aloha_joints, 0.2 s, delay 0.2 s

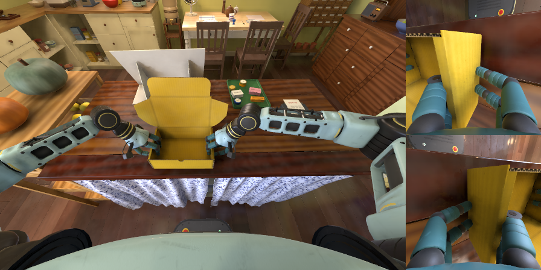R joints 83 46 -100 114 91 -53 -27, 412 -43 929, 0 47 -89, -1 89 47, 8, tips 18 -9 128, 19 15 129, -19 14 129, -19 -9 128. L joints 47 68 -59 116 92 -70 -50, 412 192 930, 1 -45 -90, 0 90 -45, 4, tips 18 10 127, 19 -10 128, -19 -10 129, -19 9 126. Torso joints 733. Base. Head -1 54. Camera 126 0 1424, 59 -1 -81, -1 -100 0
[0.825, 1.186, -1.032, 2.022, 1.608, -1.218, -0.870, 0.04, 0.018, 0.010, 0.127, 0.019, -0.010, 0.128, -0.019, -0.010, 0.129, -0.019, 0.009, 0.126, 1.444, 0.802, -1.739, 1.981, 1.593, -0.924, -0.467, 0.07, 0.018, -0.009, 0.128, 0.019, 0.015, 0.129, -0.019, 0.014, 0.129, -0.019, -0.009, 0.128, 0.733, 0.000, 0.000, 0.000, -0.009, 0.936]

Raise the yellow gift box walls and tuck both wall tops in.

[0.795, 1.170, -1.051, 1.992, 1.582, -1.185, -0.894, 0.00, 0.019, -0.006, 0.118, 0.019, 0.017, 0.111, -0.019, 0.022, 0.107, -0.019, -0.016, 0.110, 1.409, 0.788, -1.755, 1.953, 1.565, -0.895, -0.480, 0.00, 0.018, -0.007, 0.128, 0.019, 0.008, 0.127, -0.019, 0.008, 0.127, -0.019, -0.001, 0.124, 0.733, 0.000, 0.000, 0.000, -0.007, 0.936]
